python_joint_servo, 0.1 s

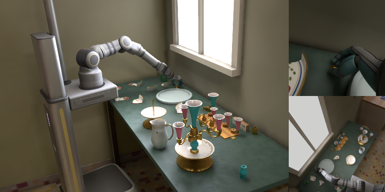R joints -18 78 -27 64 114 13 -49, 694 54 26, 23 41 -88, 87 -49 0, 17, tips 13 24 104, 20 54 105, 5 54 105. Torso joints 566. Base. Camera -441 -1538 761, 44 81 -38, 86 -50 -7
arm.servo_j([-0.312, 1.361, -0.469, 1.109, 1.998, 0.234, -0.847])
arm.gripper.move(0.017)
arm.move_thumb(0.013, 0.024, 0.104)
arm.move_index(0.020, 0.054, 0.105)
arm.move_middle(0.005, 0.054, 0.105)
torso.move(0.566)
base.move(0.000, 0.000, 0.000)

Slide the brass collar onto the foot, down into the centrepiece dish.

arm.servo_j([-0.325, 1.373, -0.481, 1.108, 2.057, 0.227, -0.881])
arm.move_thumb(0.013, 0.024, 0.105)
